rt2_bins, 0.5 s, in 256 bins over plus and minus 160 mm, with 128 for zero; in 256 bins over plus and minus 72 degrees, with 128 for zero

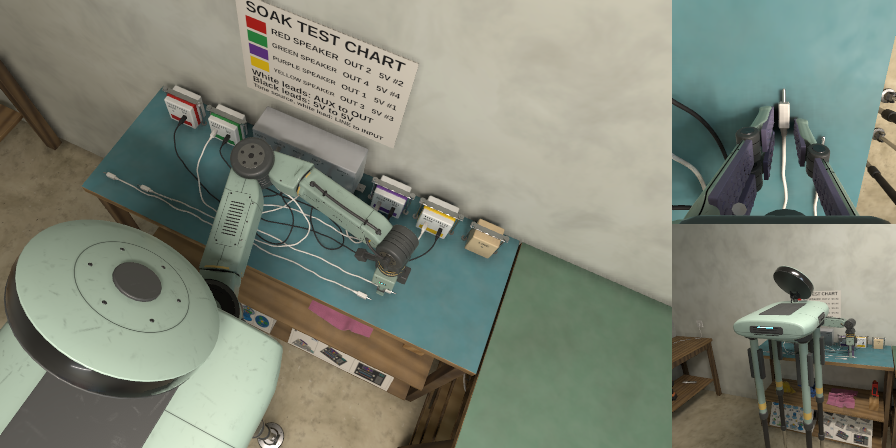R 535 -275 25, 0 -4 -100, -100 -1 0, 20. Base. Camera 87 -270 1225, 41 13 -90, 44 -90 7

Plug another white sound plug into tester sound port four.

0 128 128 125 128 128 128 255 128 128 128
